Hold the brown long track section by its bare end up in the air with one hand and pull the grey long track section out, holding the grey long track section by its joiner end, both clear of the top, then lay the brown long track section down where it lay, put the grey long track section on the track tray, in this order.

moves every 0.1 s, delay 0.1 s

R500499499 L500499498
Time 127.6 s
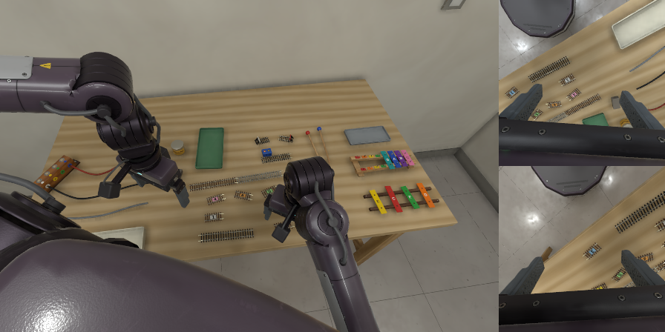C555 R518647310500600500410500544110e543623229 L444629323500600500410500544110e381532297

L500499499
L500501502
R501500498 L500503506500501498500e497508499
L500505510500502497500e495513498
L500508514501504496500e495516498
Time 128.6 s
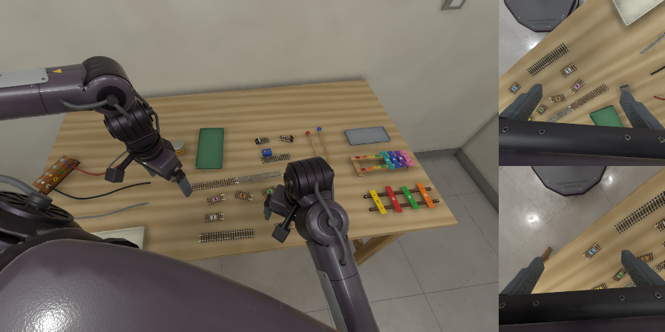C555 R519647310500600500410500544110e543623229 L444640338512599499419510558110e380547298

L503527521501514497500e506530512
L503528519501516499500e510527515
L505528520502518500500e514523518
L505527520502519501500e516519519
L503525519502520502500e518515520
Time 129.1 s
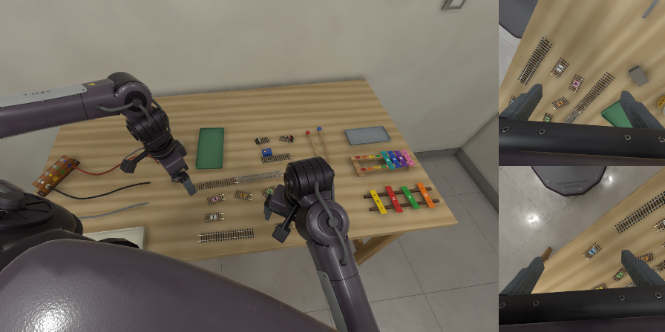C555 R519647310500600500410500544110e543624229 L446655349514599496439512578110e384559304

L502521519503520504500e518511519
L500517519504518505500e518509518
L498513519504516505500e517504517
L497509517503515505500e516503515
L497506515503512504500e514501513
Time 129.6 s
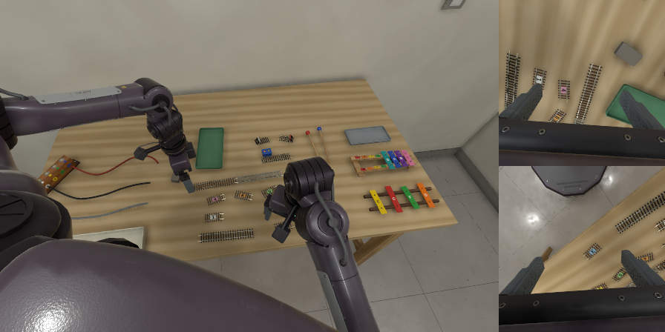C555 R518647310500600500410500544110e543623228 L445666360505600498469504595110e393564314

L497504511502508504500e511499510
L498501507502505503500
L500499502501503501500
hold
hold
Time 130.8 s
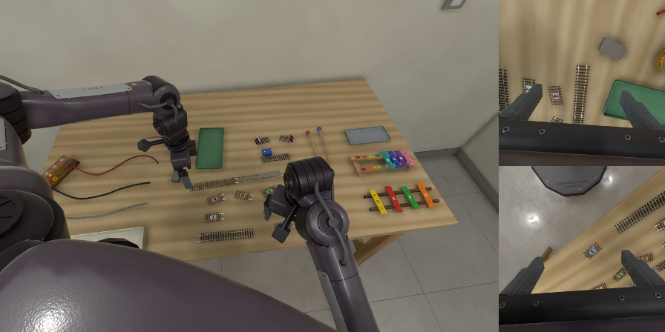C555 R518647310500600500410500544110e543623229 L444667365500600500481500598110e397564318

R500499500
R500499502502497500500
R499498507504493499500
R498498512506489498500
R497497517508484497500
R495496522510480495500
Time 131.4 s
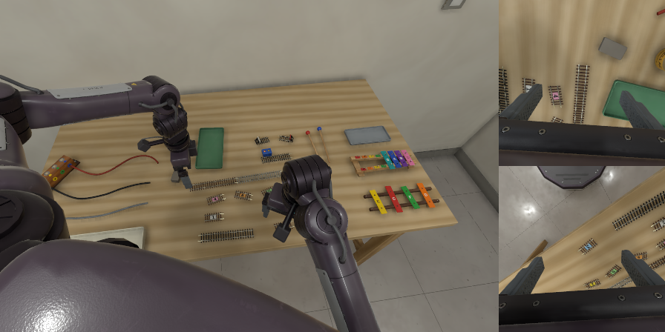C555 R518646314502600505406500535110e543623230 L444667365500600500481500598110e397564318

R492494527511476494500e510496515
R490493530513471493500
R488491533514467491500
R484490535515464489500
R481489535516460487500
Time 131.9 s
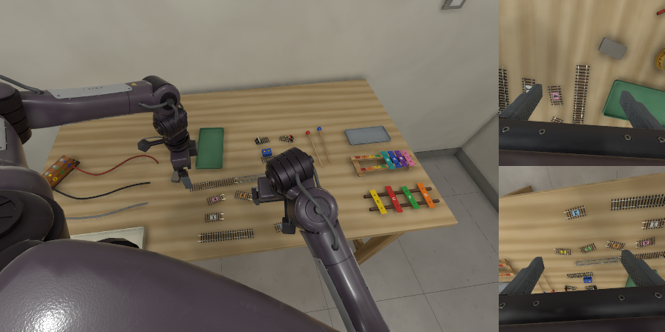C555 R512643332506595532403513479110e549620239 L444667365500600500481500598110e397564318

R478488534516457484500
R474488533517455482500e515488521
R471489530517452480500e514488520
R469490525517450477500e514486522
R469493521517449475500e515483523
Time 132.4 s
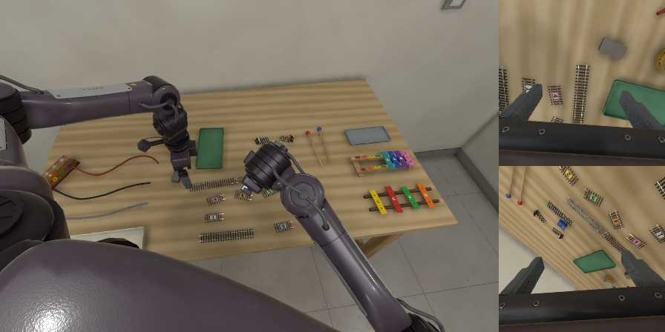C555 R497637351494579560461554425110e557614251 L444667364500600500481500598110e397564318

R470497516517449474500e515482522
R472502510516449473500e514480521
R475506504516449472500e514479521
R481509499515449473500e514477521
R489513495514450473500e514476520
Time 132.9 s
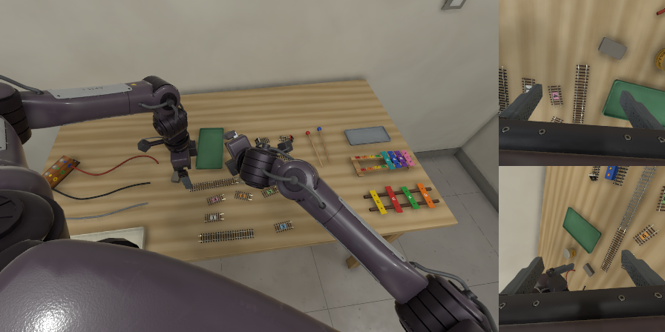C555 R482638358469569565562567459110e565602262 L444667364500600500481500598110e397564318

R497516492513452474500e513475518
R504517490512454476500e512474517
R511516488510455478500e511473516
R518515487509458480500
R524513487507461483500
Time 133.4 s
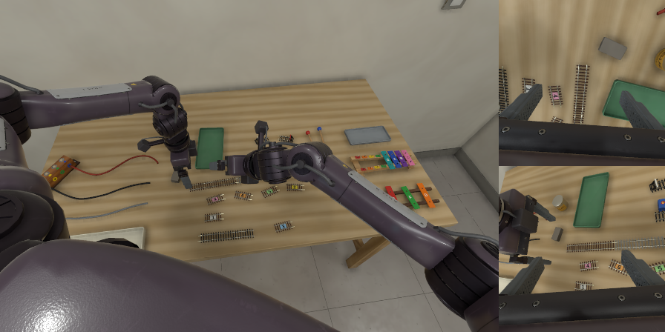C555 R482647354452574547587533537110e571591270 L444667364500600500481500598110e397564318

R528510487506463485500
R531506488505466487500
R533503489503470490500
R532500490502473492500
R530497491502476493500
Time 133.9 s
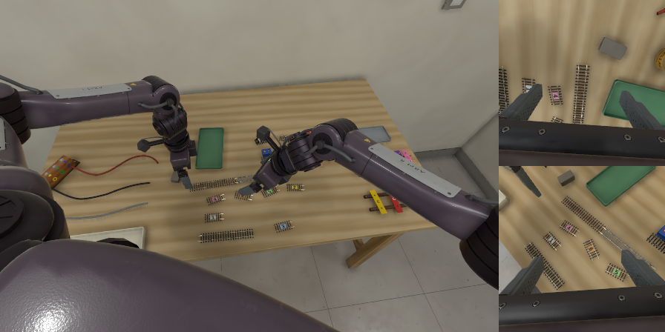C555 R499652348450584519544505590110e577575276 L444667364500600500481500598110e397564317

R529495492502480495500
R526494492501483496500
R523494493500485497500
R519493495500488498500
R514494495500492499500
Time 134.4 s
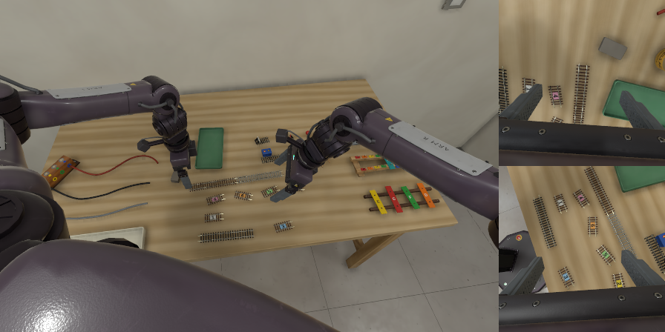C555 R512650345453588505512501599110e579567277 L444667364500600500481500598110e397564317

R511495496500494499500
R507497497
R502498498500499500500
hold
R500499498
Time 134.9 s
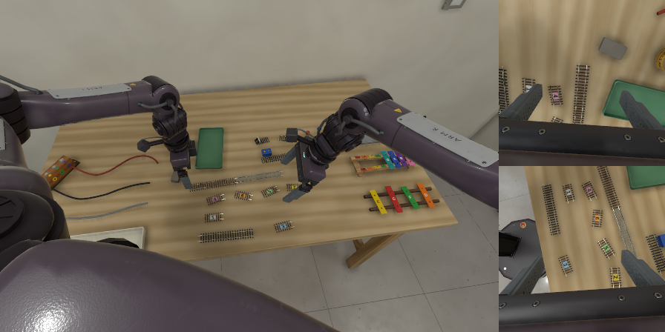C555 R517648344454589501502500600110e580564277 L444667364500600500481500598110e397564317

hold
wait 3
R501499496
hold
hold
hold
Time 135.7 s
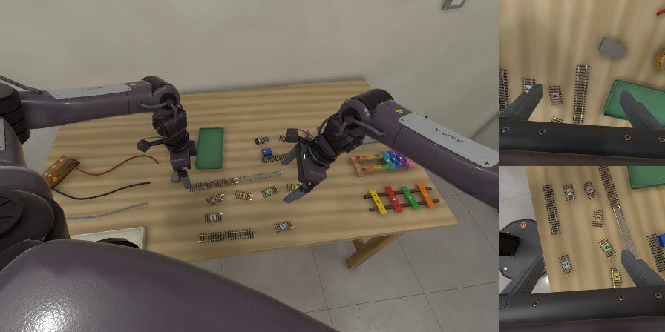C555 R517648343454589501502500600110e581564277 L444667364500600500481500598110e397564317

L500507499500500500467
L500515499500500500460
L500523498500500500460
L500528498500500500460
L500525498
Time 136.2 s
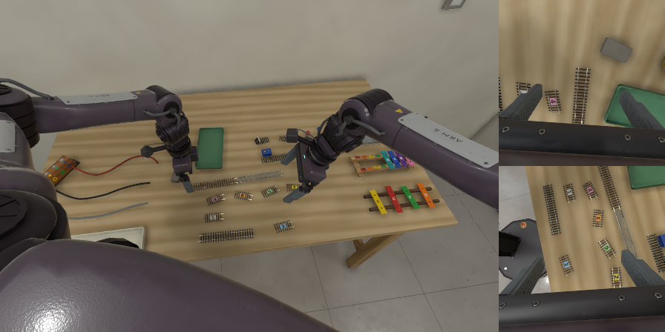C555 R517648343454589501502500600110e581564277 L444675364500600500481501598109e399567318

L500517499501500501460
L500508499501500501463
hold
L501499498
hold
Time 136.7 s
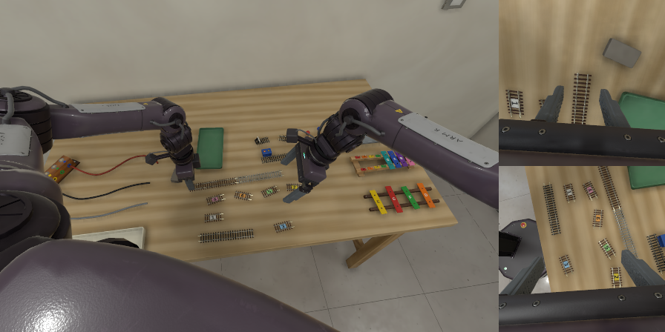C555 R517648343454589501502500600110e581564277 L444682364499600500481500598050e402570319

L500500499
L500505499
L501511498500499499500
L501518498
L500521500
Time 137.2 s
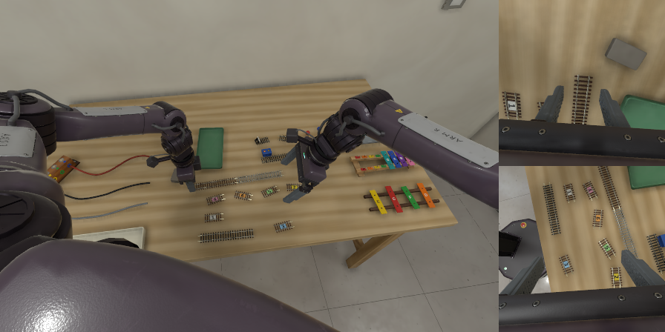C555 R517648343454589501502500600110e581564277 L444687364500600500480500598050e404573320

L500518500
L500513499
hold
L500501498
R500499498 L500500498500500500460
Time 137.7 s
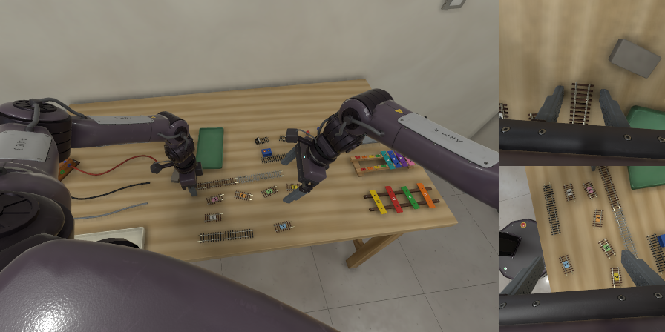C555 R517648343454589501502500600110e580564277 L444693365500600500480500598050e406576320

L500500498500500500460
L500500498500500500460
hold
L500501498500500500460
L501500498500500500467
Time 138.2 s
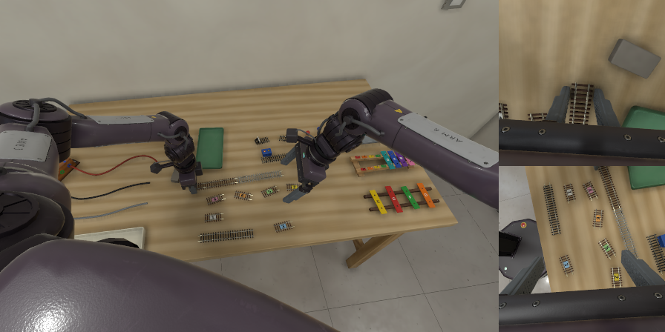C555 R517648343454589501502500600110e580564277 L444693365500600500480500598029e406576320

hold
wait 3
R501502498501500500480 L500493498
R500506498501500500460 L500485497
R500510498 L500473497
R500513498500500500460 L499465493500502500500
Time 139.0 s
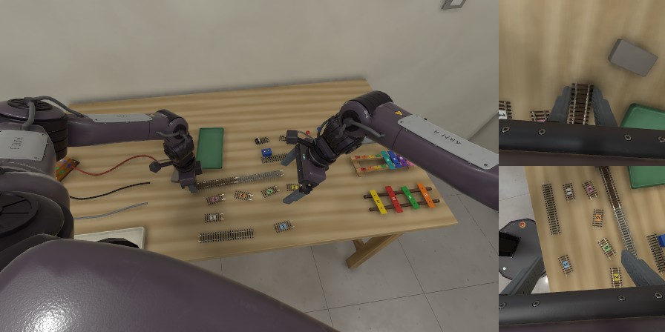C555 R517649343454589501502500600110e581565277 L444691364500600500480500598029e405575320

R500517498 L497463482500506500500
R501519498500500500460 L494465470500509500500
R500517498501500500470 L493474465500510500500
R500514498 L493485465500510500500
R501511498 L494493472500508500500
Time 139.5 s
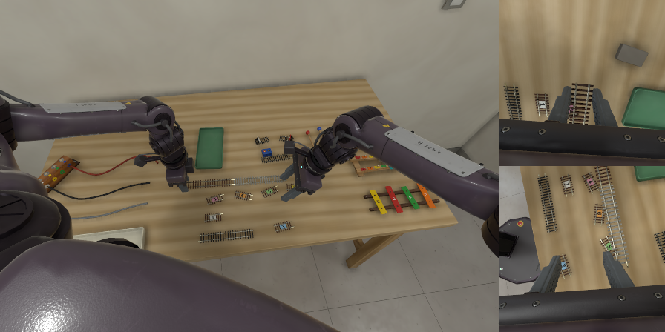C555 R517659343454589501502500600050e577570277 L441672351500600500494500600029e390563311

R501508499 L496495481499506500500
R501504499 L499497490
hold
hold
L500499499
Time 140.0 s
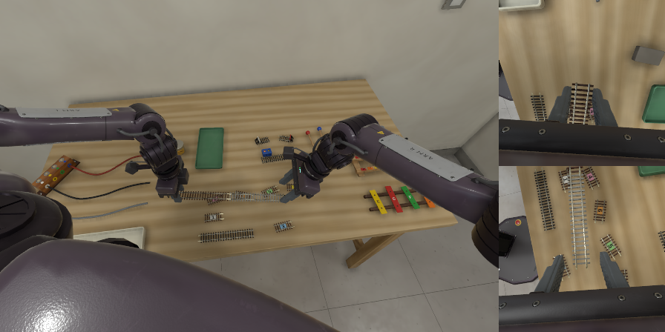C555 R517662343454589501502499600050e576571277 L440671345500600499502501600029e388562309

hold
hold
R499505498
R497511498500500499500
R495517498499500498500
R494520498499501498500
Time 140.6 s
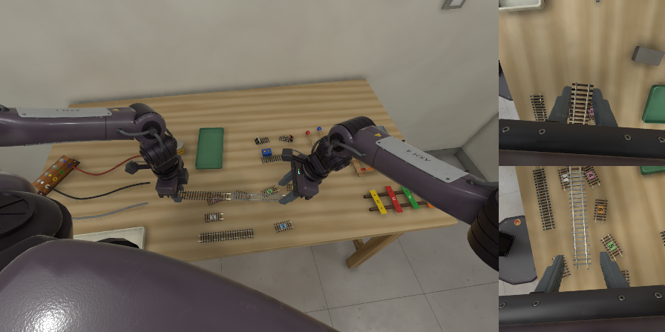C555 R516665343454589501502500600050e575572278 L440671345500600500501500600029e388562309

R495517497
R497512497500500499500
hold
R500500498
hold
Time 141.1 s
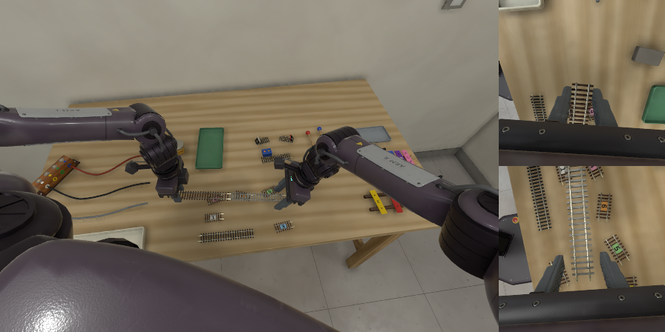C555 R514673343456590500502501600050e569576279 L440671345500600500501500600029e388562309

R501499498500500500460
R501499498500500500460
R500499498500500500460
hold
hold
R501499498500500500464
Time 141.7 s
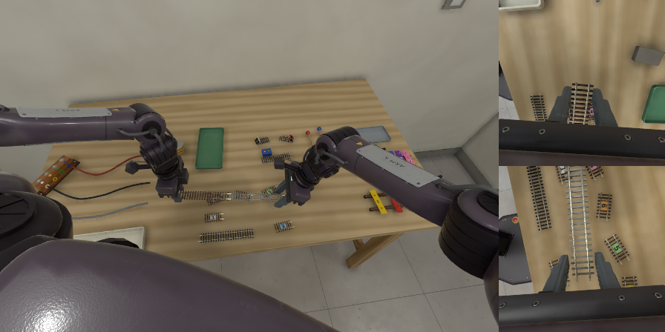C555 R514673343456590500502501600030e568576279 L440671345500600499502501600029e388562309

hold
hold
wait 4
R502498498501500499500
R504496498500500498500
R508497498500500498500
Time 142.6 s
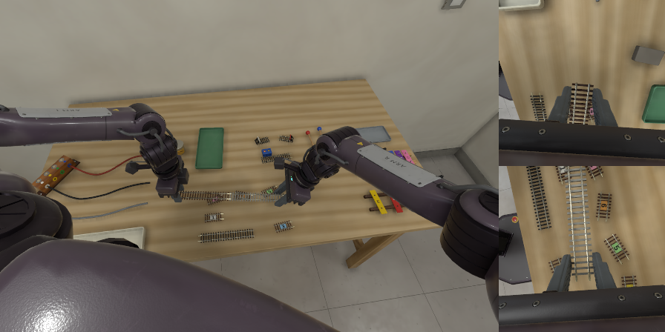C555 R514673343457590501503501600029e569576279 L440671345500600500502500600029e388562309

R512499498 L499499498500500500500
R516499498
R515499498 L500499499
R515499497
R516499497
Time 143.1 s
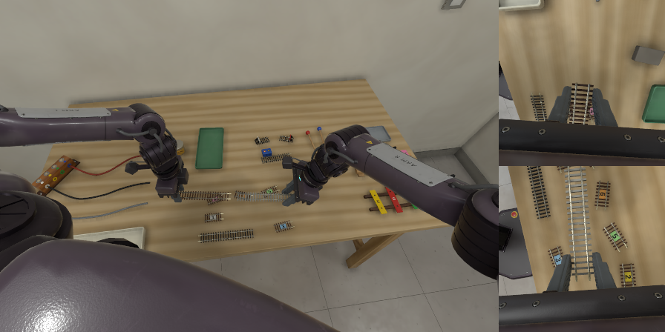C555 R522672343458591501503501600029e572574278 L440671345500600500502500600029e388561309

R514499498
R511499498
R507499498
hold
hold
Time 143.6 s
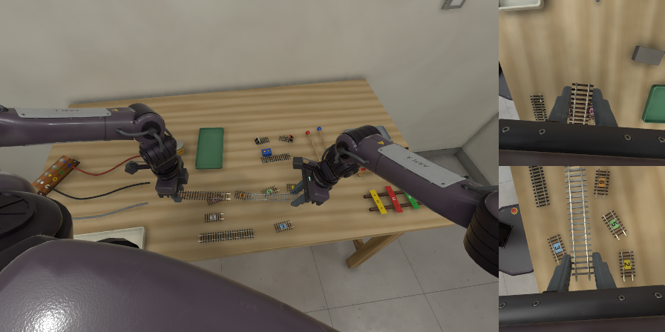C555 R527672343458591500503501600029e575574277 L440671345501600500502500600029e388561309

hold
R494499496500498500500 L502501505501498500500
R488499493500496500500 L504504513501496500500e510505510
R480499491500494500500 L506508522500493500500e516509515
R473499489500492501500 L507512530500490500500e522513519
R469500487500490501500 L508522532500490500500
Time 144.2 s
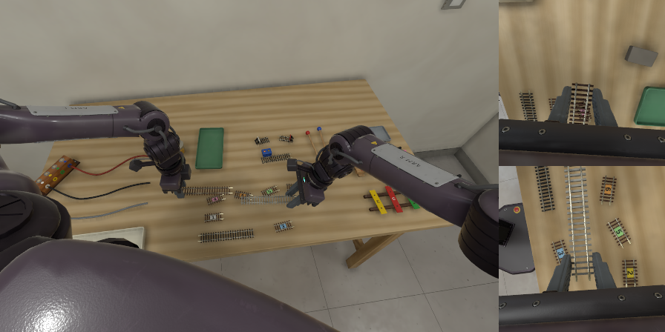C555 R520672340458591497495501600029e571574279 L442674353501600500493500600029e394565315

R471500487501490500500 L508529531501490500500
R478499489501493500500 L506532520501493500500
R485498492500495501500 L503530508501497500500
R493499495 L501523501501499500500
R498499497 L500514499
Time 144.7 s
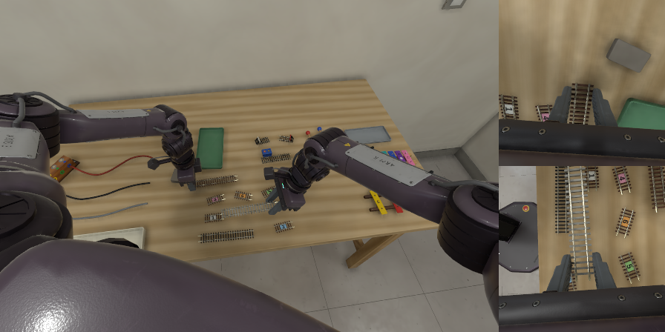C555 R507673335458590492481500598029e566574280 L444690364501600500481500598029e405575320

L500506499
L500501498
R501499498
hold
L500499499500500500521
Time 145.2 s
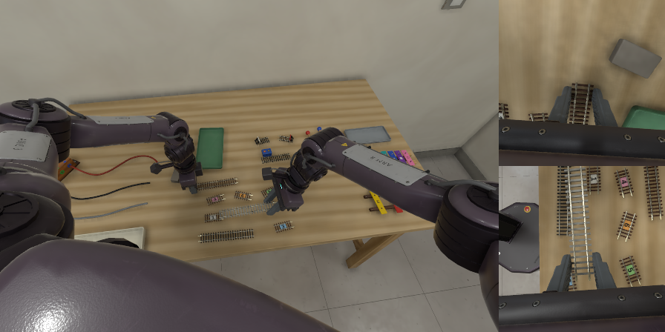C555 R507673335458590492481500598029e566574280 L444693365501600500480500598029e406576320

hold
hold
hold
hold
hold
hold
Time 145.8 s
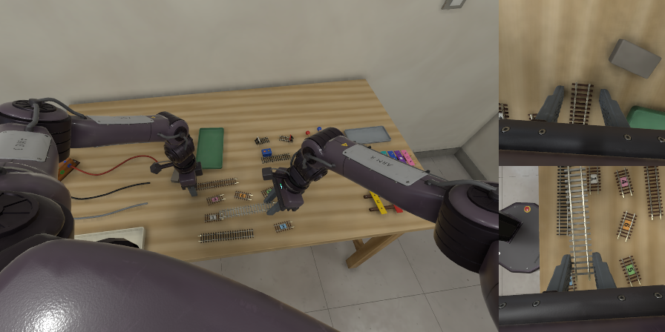C555 R507673335458590492481500598029e566574280 L444693365501600500480500598050e406576320

hold
L500497498
L501491498
L501483498
L503472495
L508464490
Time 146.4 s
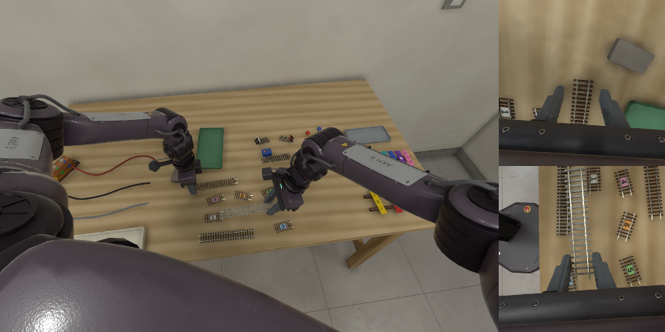C555 R507673335458590492481500598029e566574280 L444688364501600500480500598050e404574320

L517461480
L525462471e493486499
Re495504500 L530464467
L531468464
L533475462
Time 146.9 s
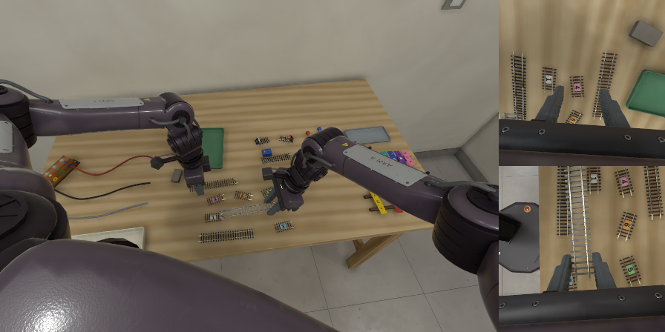C555 R507673335458590492481500598029e566575280 L457668351501600501480499598050e398566318

L534482461
L532489463
L528496468
L521499475
L514500483
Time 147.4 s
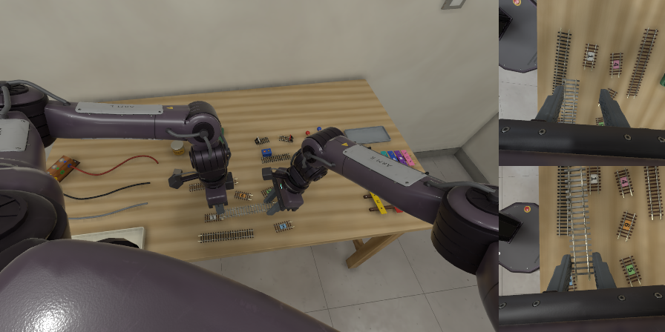C555 R507673335458590492481500598029e565575280 L474661331501600500480500598050e404569322

L507500491
L502499496
hold
hold
L501505499
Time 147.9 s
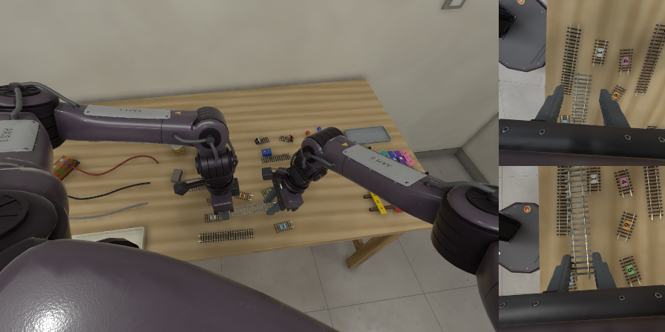C555 R507673335458590492481500598029e565575280 L476661329501600500480500598050e406570322

L501511499500501500500
L500517499500501499500e503502501
L500520500e502504500
R500499498 L500516500
L500511498500501499500
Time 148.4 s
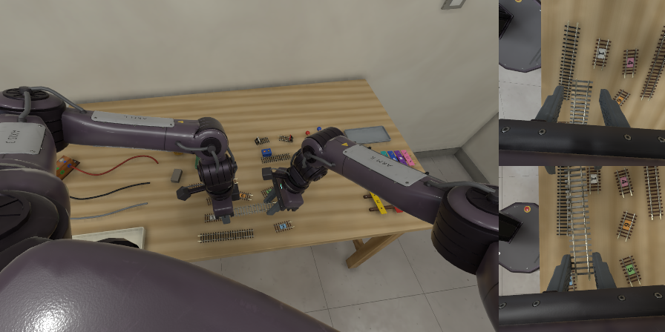C555 R507673335458590492481500598029e565575280 L476670330502600500481500598050e406572322

L500505498
L500501499501500500500
hold
L500499498500500500460
L500499499500500500460
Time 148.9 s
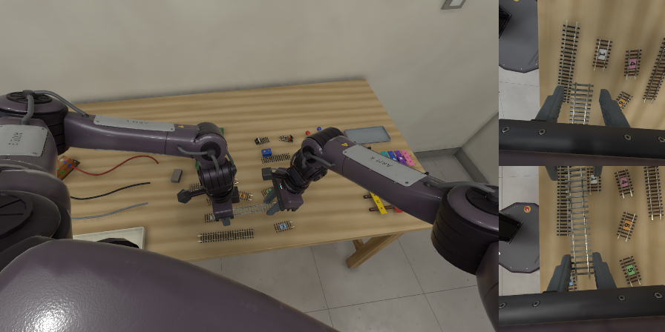C555 R507673335458590492481500598029e565575280 L476672330502600500482500598050e407573322

L500499499500500500460
hold
L501499499500500500465
hold
hold
hold
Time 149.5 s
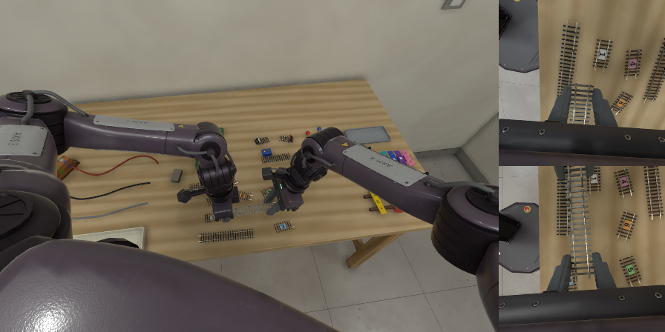C555 R507673335458590492481500598029e565575280 L476672330502600500482501598029e406573322

hold
hold
R500499498500500500521
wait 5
R505497499
R511493500
